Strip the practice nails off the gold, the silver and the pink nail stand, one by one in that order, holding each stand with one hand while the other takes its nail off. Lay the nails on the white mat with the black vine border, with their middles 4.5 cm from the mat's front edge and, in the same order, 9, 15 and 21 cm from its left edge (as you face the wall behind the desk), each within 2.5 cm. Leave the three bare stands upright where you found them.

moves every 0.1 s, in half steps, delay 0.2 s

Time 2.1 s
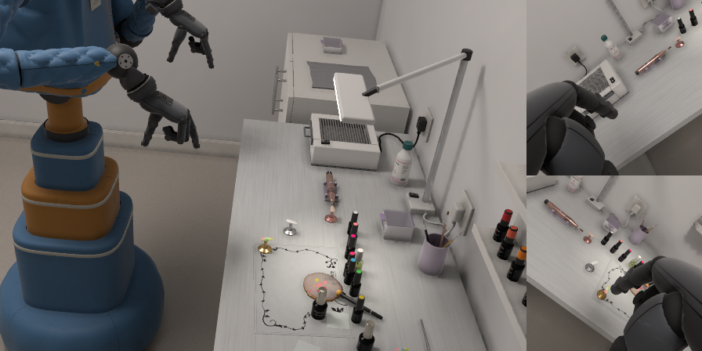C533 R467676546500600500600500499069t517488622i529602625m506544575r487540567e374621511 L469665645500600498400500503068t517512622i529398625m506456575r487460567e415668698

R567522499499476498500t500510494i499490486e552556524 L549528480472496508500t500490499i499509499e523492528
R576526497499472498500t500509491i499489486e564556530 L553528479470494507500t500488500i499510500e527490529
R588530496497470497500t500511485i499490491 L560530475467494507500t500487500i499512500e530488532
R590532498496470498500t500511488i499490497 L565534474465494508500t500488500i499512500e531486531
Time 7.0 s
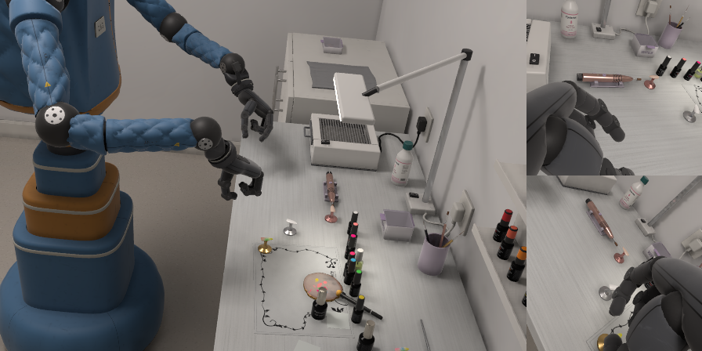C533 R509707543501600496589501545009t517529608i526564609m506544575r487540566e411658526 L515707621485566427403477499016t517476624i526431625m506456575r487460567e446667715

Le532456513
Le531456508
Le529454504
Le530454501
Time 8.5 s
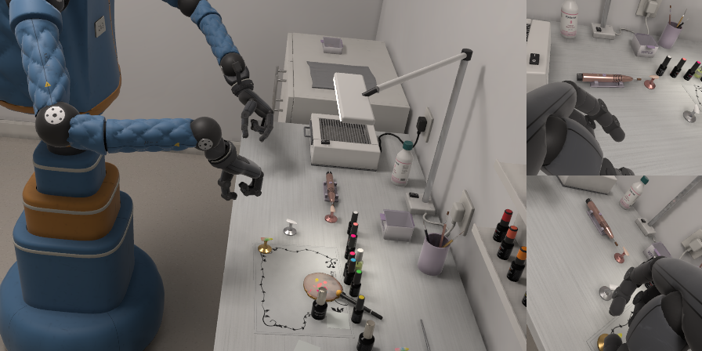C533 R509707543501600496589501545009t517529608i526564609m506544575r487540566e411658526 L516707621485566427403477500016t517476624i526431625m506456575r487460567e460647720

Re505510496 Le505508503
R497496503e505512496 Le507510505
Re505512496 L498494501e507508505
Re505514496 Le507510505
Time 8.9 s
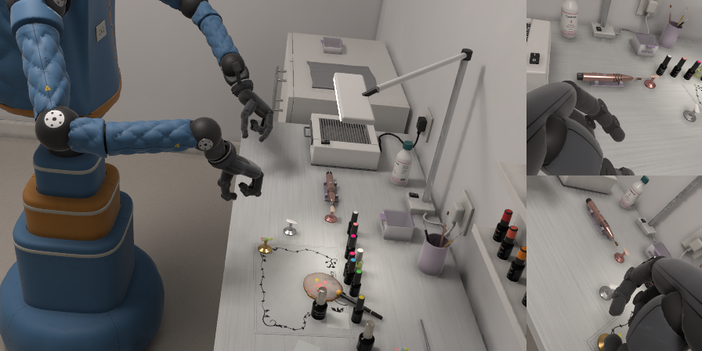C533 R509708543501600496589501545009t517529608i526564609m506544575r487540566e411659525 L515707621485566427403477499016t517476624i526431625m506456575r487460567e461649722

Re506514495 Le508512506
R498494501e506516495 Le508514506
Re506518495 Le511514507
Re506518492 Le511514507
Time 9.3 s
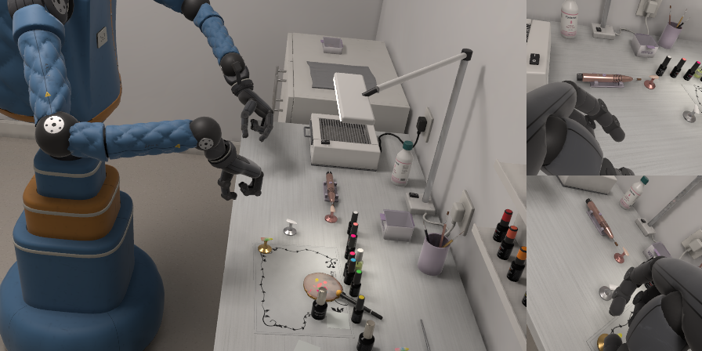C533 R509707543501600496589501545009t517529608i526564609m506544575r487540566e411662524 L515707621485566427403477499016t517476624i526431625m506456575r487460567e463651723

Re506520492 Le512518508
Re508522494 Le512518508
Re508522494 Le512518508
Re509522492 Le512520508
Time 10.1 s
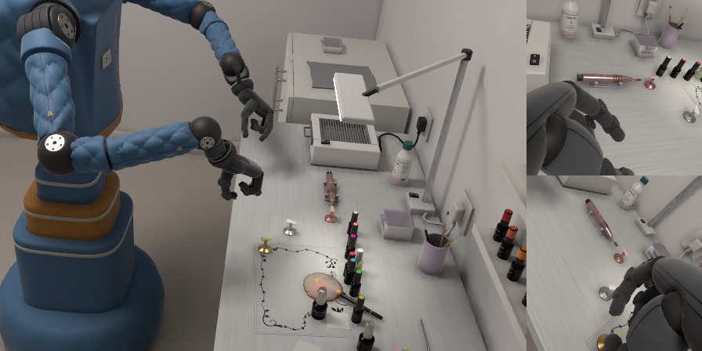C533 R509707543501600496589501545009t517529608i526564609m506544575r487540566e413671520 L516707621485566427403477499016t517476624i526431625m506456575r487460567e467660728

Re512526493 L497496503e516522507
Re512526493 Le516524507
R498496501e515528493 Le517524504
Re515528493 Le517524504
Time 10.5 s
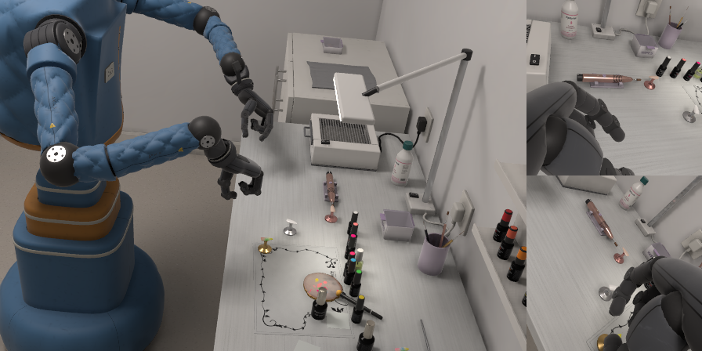C533 R509707543501600496589501545009t517529608i526564609m506544575r487540566e414676517 L516707621485566427403477499016t517476624i526431625m506456575r487460567e471665730

Re515526493 Le517524504
Re515526493 Le517524504
Re516528494 Le518524503
Re516528494 Le518524503
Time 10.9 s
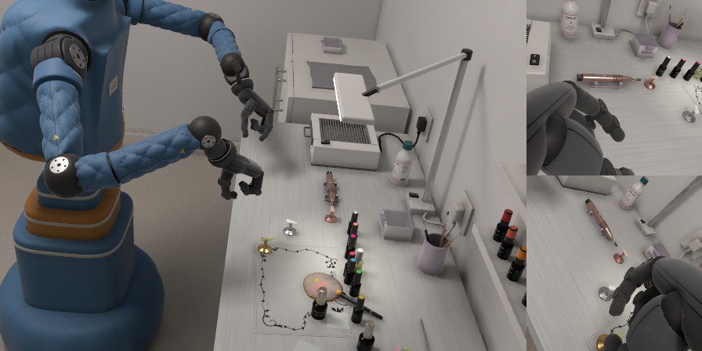C533 R509707543501600496589500545009t517529608i526564609m506544575r487540566e416681515 L515707621485566427403477499016t517476624i526431625m506456575r487460567e474670731

Re516526494 Le518524503
Re516526494 Le518524500
Re517528496 Le518524500
Re517528496 Le518522500
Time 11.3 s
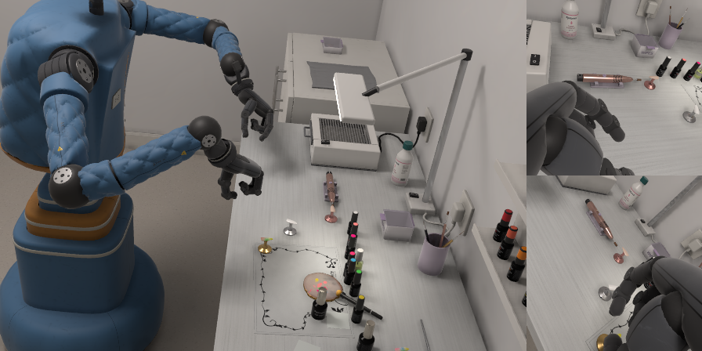C533 R509707543501600496589501545009t517529608i526564609m506544575r487540566e419687513 L516707621485566427403477499016t517476624i526431625m506456575r487460567e478675732

Re520528496 Le518522500
Re520528496 Le520524499
Re520528496 Le520524499
Re521528498 Le520524499
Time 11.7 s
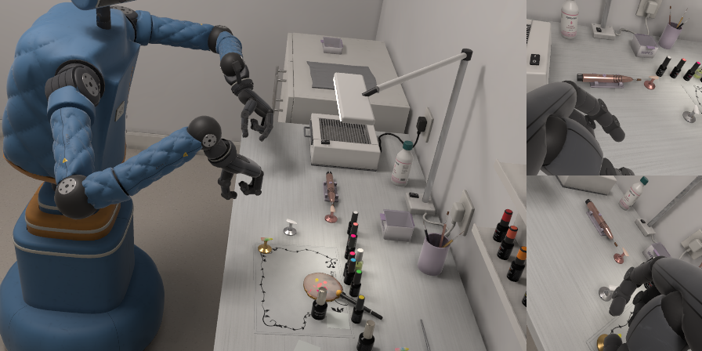C533 R509707543501600496589500545009t517529608i526564609m506544575r487540566e422692512 L515707621485566427403477499016t517476624i526431625m506456575r487460567e482680733

Re521528498 Le520522499
Re524530498 Le520524496
Re524530498 Le520524496
R497498503e524530498 Le520524496
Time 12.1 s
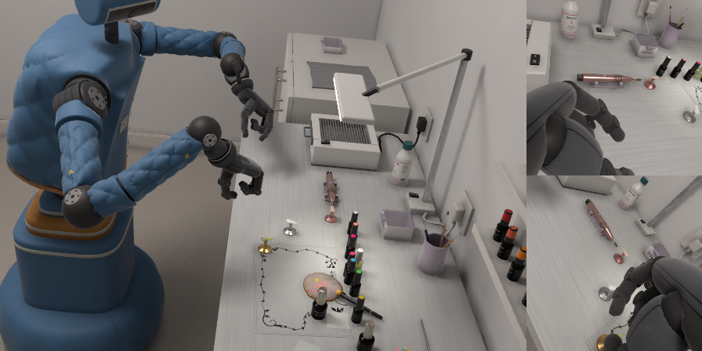C533 R509707543501600496589500545009t517529608i526564609m506544575r487540566e425697510 L516707621485566427403477499016t517476624i526431625m506456575r487460567e487685733

Re526530499 Le520524496
Re528530500 Le520522496
Re528528500 Le520522496
Re528528500 Le520522493
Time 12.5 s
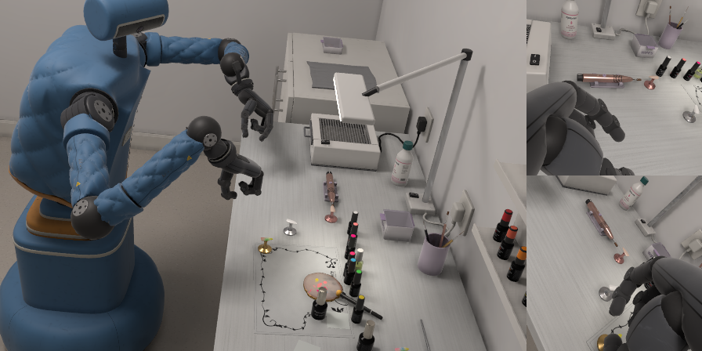C533 R509707543501600496589500545009t517529608i526564609m506544575r487540566e430703509 L515707621485566427403477499016t517476624i526431625m506456575r487460567e491690732

Re531530500 Le520522493
Re533532501 Le520524493
R498498501e534530503 Le520524493
Re531526503 L498498501e517520496
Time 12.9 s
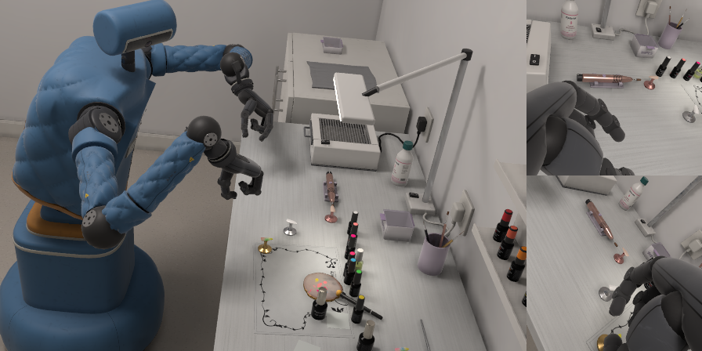C533 R509707543501600496589500545009t517529608i526564609m506544575r487540566e435709509 L515707621485566427403477499016t517476624i526431625m506456575r487460567e496694731

Re528522502 Le515518496
Re525520502 L497498503e515516496
R498500501e525520502 Le512516495
R498500501e524518503 Le512514495
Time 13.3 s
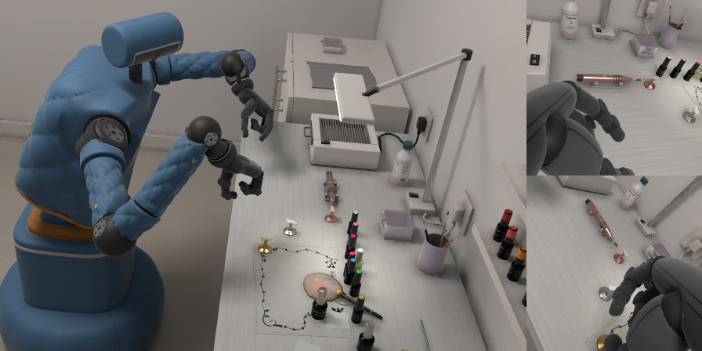C533 R509707543501600496589500545009t517529608i526564609m506544575r487540566e441714509 L515707621485566427403477499016t517476624i526431625m506456575r487460567e499697729

Re521516503 L498498501e509514495
Re521514503 Le509514495
hold
Re515512503 Le506512498
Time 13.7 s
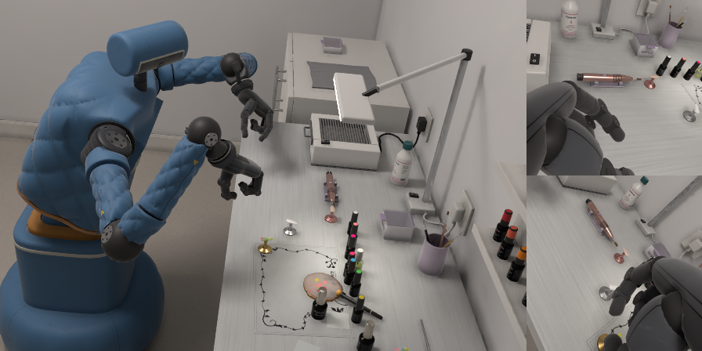C533 R509707543501600496589500545009t517529608i526564609m506544575r487540566e445717509 L515707621485566427403477500016t517476624i526431625m506456575r487460567e502700728

R498498501
Re515510503 Le506512498
L498498501
L498500501
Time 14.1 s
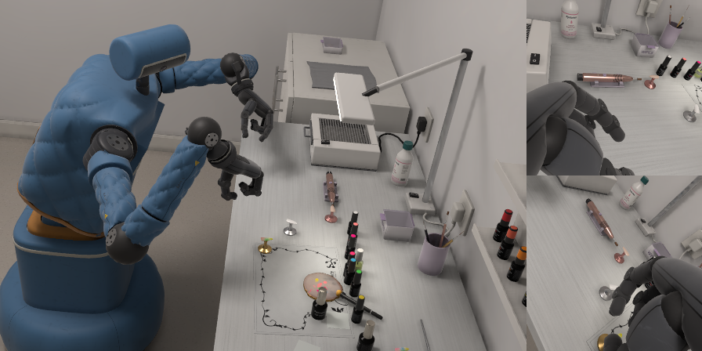C533 R509707543501600496589501545009t517529608i526564609m506544575r487540566e447719509 L516707621485566427403477499016t517476624i526431625m506456575r487460567e503701728

R497496503
hold
hold
hold
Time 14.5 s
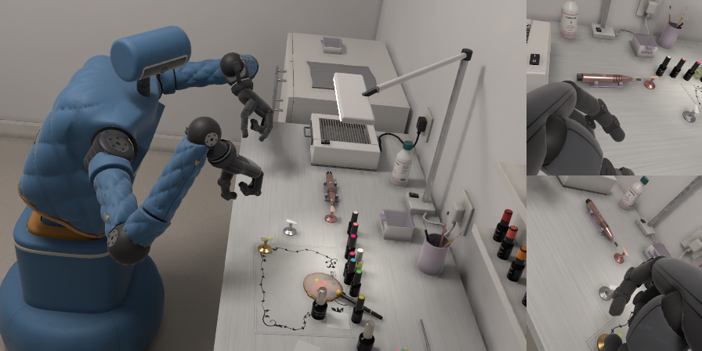C533 R509707543501600496589500545009t517529608i526564609m506544575r487540566e448719509 L515707621485566427403477500016t517476624i526431625m506456575r487460567e503701728

hold
R509506495502488499500e496504498 L506508485
R520514486503476497500e492502496 L514518464
R523520481503470497500e489500496 L520528446
R521516485505468496500e496500498 L523532441
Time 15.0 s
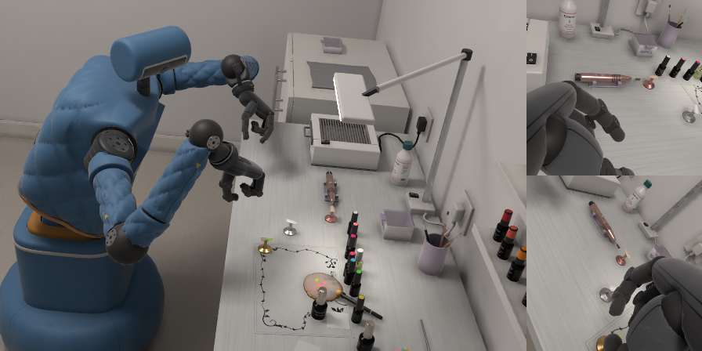C533 R510708542502600497586500551009t517529608i526564609m506544575r487540566e447719509 L516709619485566427403477500016t517476624i526431625m506456575r487460567e504702726

R520514486505468496500e511506504 L525536434
R521516485503468497500 L527540430
R521514485505466496500 L529538429499500498500
R520514486505466496500e527506511 L527538430
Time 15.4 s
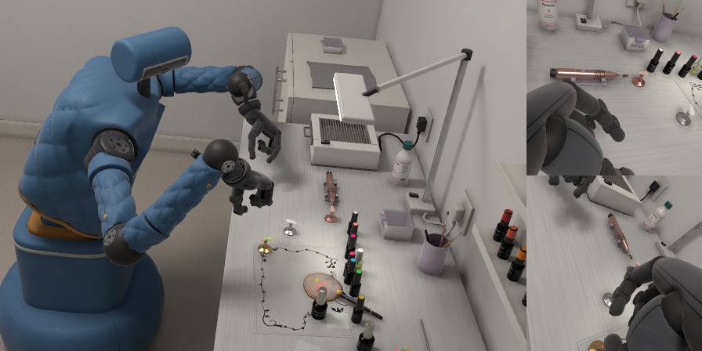C533 R515712539504600501574496568009t517529608i526564609m506544575r487540566e446719509 L521716606485566427403477500016t517476624i526431625m506456575r487460567e506705715

R521514488502468496500e525498511 L525536434
R521514485502468496500e533500514 L524530438e493500445
R521514485503468497500e537498516 L520526449e492486457
R521516485503468497500e537494516 L516520463e493484467
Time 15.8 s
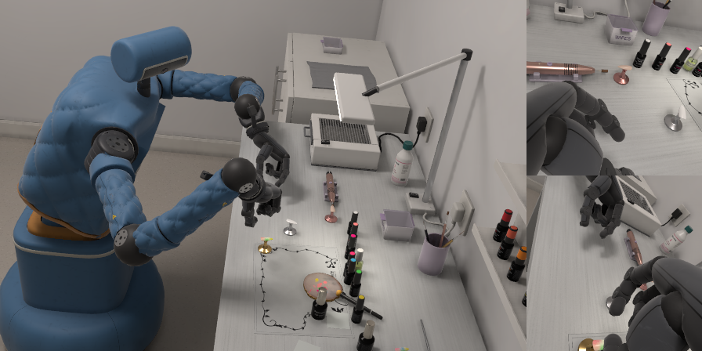C533 R521717535506600505551492585009t517529608i526564609m506544575r487540566e451720511 L528725589484566427403477500016t517476624i526431625m506456575r487460567e505709701

R521514485503470497500e535488517 L507508481e495492481
R521514485503474497500e535486517
R514508491502484499500e524492513
hold
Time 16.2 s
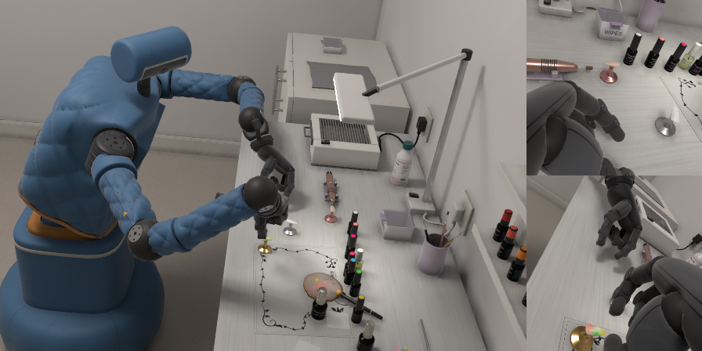C533 R525720532506599510532489594009t517529608i526564609m506544575r487540566e458719514 L531729582485566427403477500016t517476624i526431625m506456575r487460567e504706694

R497496503499500498500
hold
hold
hold
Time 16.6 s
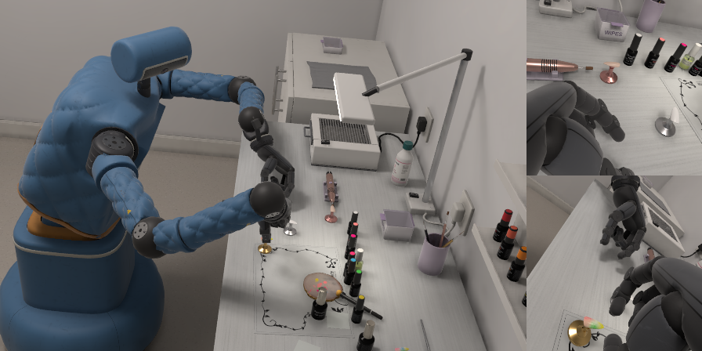C533 R527722530506599511525488596009t517529608i526564609m506544575r487540566e460718515 L531729582485566427403477500016t517476624i526431625m506456575r487460567e504706694

hold
hold
R497496503
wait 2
R497510515500512497500
R496524527499524493500
R493532526499528493500
R494532521500524494500
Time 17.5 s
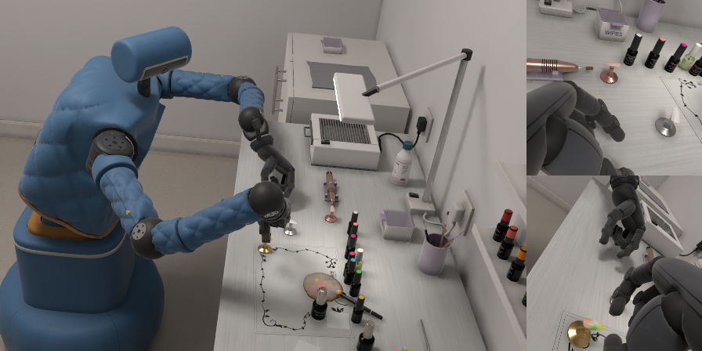C533 R527723532508599510529488595009t517529608i526564609m506544575r487540566e458719514 L532729582485566427403477500016t517476624i526431625m506456575r487460567e504706694

R496528514500514497500
R496524508
R498512504
hold
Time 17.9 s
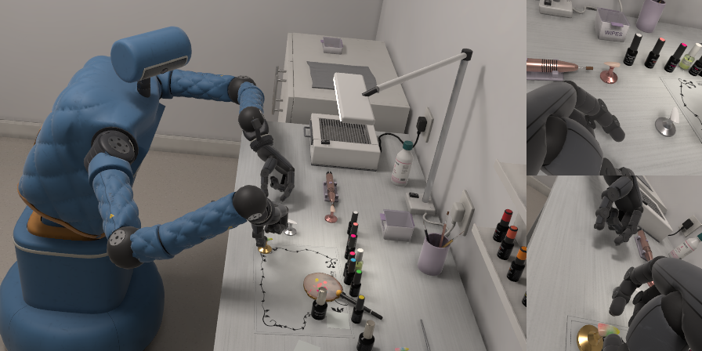C533 R527730536513599508543487589009t517529608i526564609m506544575r487540566e447722509 L531729582485566427403477500016t517476624i526431625m506456575r487460567e504706694

hold
Rt500502500i500498501
Rt500505500i500496501
Ri500495500
Ri500494500
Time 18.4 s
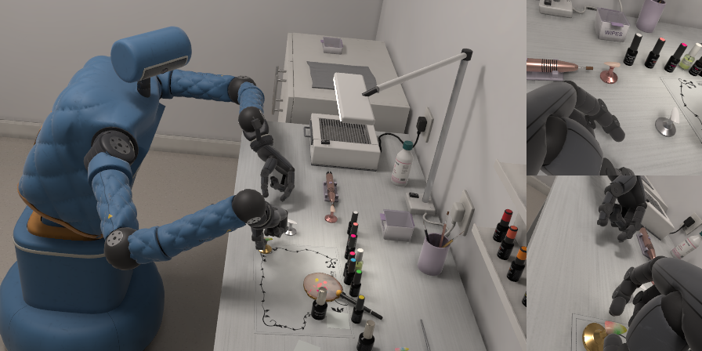C533 R527732536513599508544487589008t517529608i525564609m506544575r487540566e446722509 L531729582485566427403477500016t517476624i526431625m506456575r487460567e504706694

Rt500502500i500494500
Ri500495500
Rt500499499i500499499
Rt501502498i500497497m500500497r500500498
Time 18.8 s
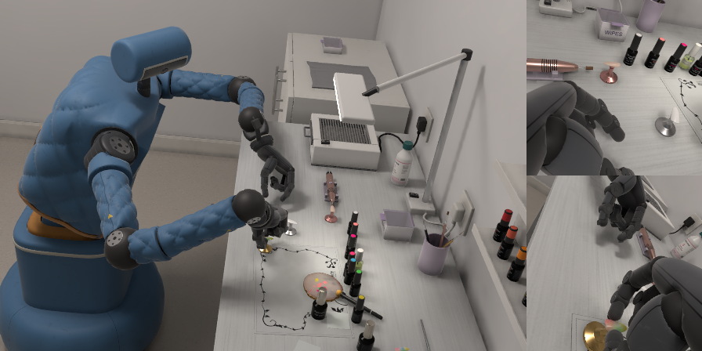C533 R527732536513599508544487589001t517533608i525558610m506544575r487540567e446722509 L531729582485566427403477500016t517476624i526431625m506456575r487460567e504706694

Rr500500497
R498490507t501505498i500496498m500500497
R499482517499502498500m500500497r500500497
R500480531499506498500t500503499m500500497r500500497
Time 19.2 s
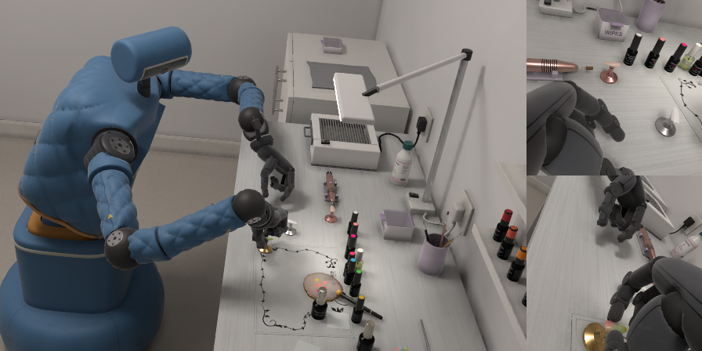C533 R527732536513599508544487589001t517533607i525556608m506544573r487540565e446722509 L531729582485566427403477500016t517476624i526431625m506456575r487460567e504706694

R502484546500510500500m500500497
R501490557500510500500t500503499i500497499m500500497r500500497
R500494562502512499500m500500497
R502496561502512499500
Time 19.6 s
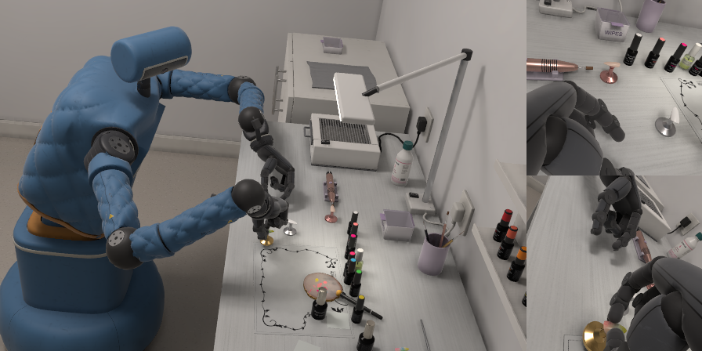C533 R527729542513599507547487587000t517534607i525555608m506544569r487540561e447722509 L531729582485566427403477500016t517476624i526431625m506456575r487460567e504706694

R502496556500512500500i500496499m500501498r500501499
R501498551500510500500e515502506
R500500547500508500500
R501502538500508500500
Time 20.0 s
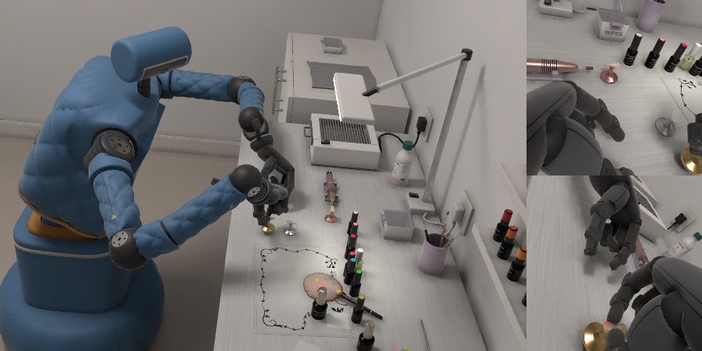C533 R528729555514599506555487583000t517535607i525555609m506544566r487541559e449723510 L531729582485566427403477500016t517476624i526431625m506456575r487460567e504706694

R501506533502506499500
R501510523
R498512513
R498506507
